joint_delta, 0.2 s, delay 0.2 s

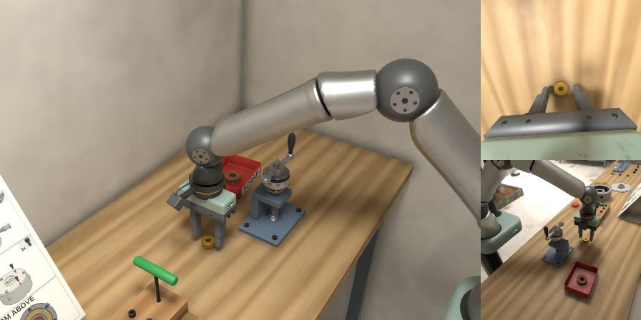R joints -10 40 9 82 -7 59 -69, 614 170 32, 0 0 -100, 100 1 0, 47. Torso joints 453. Camera 146 790 747, 44 -70 -56, -84 -55 2

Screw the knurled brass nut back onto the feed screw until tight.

R500510499507498483501500
